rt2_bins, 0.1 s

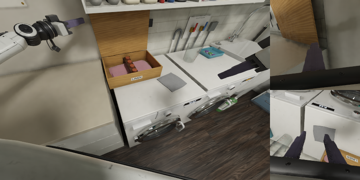R 493 -299 260, 50 0 -86, -50 82 -29, 52. L 708 427 352, 95 -30 0, 30 95 0, 0. Base. Camera 146 14 481, 64 12 -76, 18 -98 0

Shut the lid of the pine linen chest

0 128 128 128 128 128 128 151 140 132 128 128 128 128 254 128 128 128
